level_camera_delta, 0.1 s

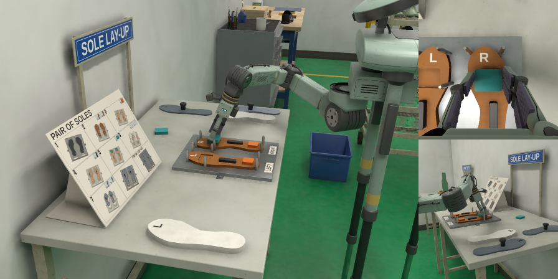R 26 650 1538, -37 93 5, 21 3 98, 55. Base. Camera 712, 1 40 92, 100 -1 0

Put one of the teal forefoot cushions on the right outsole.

R500508500500500500490 B500500500
